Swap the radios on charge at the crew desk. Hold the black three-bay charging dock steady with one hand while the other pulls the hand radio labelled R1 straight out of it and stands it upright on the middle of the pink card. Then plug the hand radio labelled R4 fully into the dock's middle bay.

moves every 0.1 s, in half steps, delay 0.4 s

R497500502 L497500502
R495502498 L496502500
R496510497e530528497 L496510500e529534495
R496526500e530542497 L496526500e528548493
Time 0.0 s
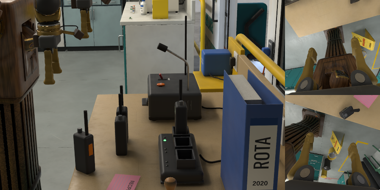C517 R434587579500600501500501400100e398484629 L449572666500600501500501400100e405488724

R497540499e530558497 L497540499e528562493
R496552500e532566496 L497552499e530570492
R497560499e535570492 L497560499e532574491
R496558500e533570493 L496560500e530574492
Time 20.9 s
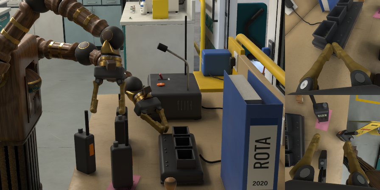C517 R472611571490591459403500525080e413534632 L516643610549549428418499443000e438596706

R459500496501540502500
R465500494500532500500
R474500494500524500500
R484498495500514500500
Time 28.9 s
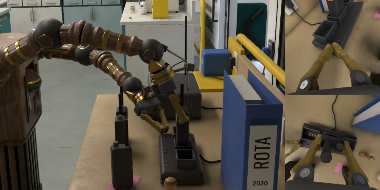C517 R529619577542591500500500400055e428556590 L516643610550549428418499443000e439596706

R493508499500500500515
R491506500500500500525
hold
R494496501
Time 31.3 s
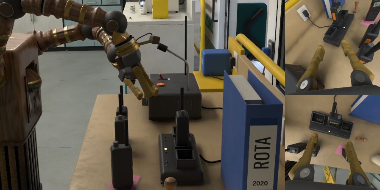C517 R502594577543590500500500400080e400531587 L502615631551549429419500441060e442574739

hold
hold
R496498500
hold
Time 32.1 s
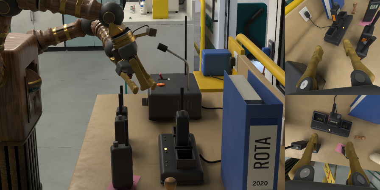C517 R501592577542591500500500400080e399530588 L501613633551549429419500442060e441573741

hold
hold
hold
hold
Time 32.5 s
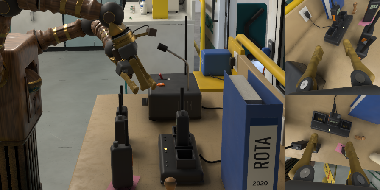C517 R501592577542591500500500400080e399530588 L501613633551549429419500442060e441573741

done
